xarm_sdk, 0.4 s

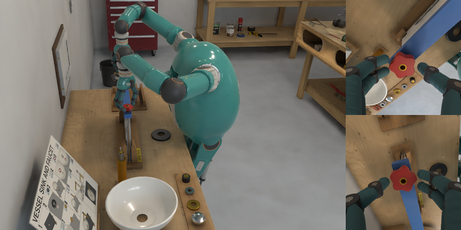R 366 -149 331, 0 1 -100, -98 19 0, 46, tips 0 -32 145, 12 31 146, -12 31 146. L 367 239 329, -1 1 -100, -76 -65 0, 46, tips 0 32 145, 12 -31 146, -12 -31 146. Base. Camera 419 1564 1069, -16 -84 -51, -98 17 3
right.set_servo_cartesian([366.1, -148.7, 331.3, 179.8, 0.5, -101.1])
right.set_gripper_position(309)
right.move_thumb(0.0, -32.0, 145.1)
right.move_index(11.5, 30.7, 145.9)
right.move_middle(-11.5, 31.3, 146.0)
left.set_servo_cartesian([367.0, 239.3, 329.5, 179.7, 0.6, -49.1])
left.set_gripper_position(313)
left.move_thumb(0.0, 32.2, 144.8)
left.move_index(11.5, -31.3, 146.2)
left.move_middle(-11.5, -31.3, 146.2)
base.move(0.0, 0.0, 0.0)

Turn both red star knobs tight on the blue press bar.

right.set_servo_cartesian([366.3, -149.0, 329.8, 180.0, 0.4, -45.1])
right.set_gripper_position(324)
right.move_thumb(0.0, -32.7, 145.1)
right.move_index(11.5, 32.3, 146.8)
right.move_middle(-11.5, 32.1, 147.0)
left.set_servo_cartesian([368.2, 238.2, 329.0, 179.7, 0.6, 4.7])
left.set_gripper_position(315)
left.move_thumb(0.0, 32.2, 144.9)
left.move_index(11.5, -31.6, 146.2)
base.move(-0.1, -0.2, 0.0)
